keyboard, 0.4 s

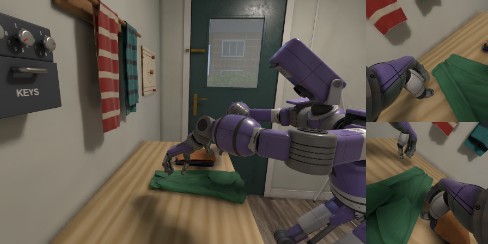R 161 335 865, 0 100 -6, -100 0 -2, 30, tips 14 24 125, 21 69 125, 4 70 125, -13 70 121. L -16 341 686, -5 99 9, 96 7 -26, 28, tips 15 -25 125, 21 -68 125, 4 -68 125, -13 -69 122. Base. Camera 449, 0 21 98, 100 -2 0

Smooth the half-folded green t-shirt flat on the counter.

R> d28 f20 s43 e3 j1
